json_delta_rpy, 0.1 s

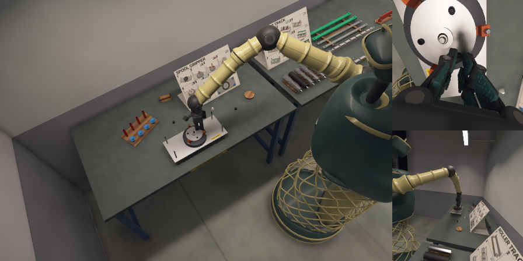R 807 169 962, 1 -1 -100, 54 -84 1, 14. Base. Camera 266 916 2289, 34 -44 -83, -88 -47 -11

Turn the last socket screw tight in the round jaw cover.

{"arm": {"position": {"x": 2.0, "y": -1.8, "z": 0.0}, "rotation": {"roll": 0.1, "pitch": 0.1, "yaw": 11.7}}}
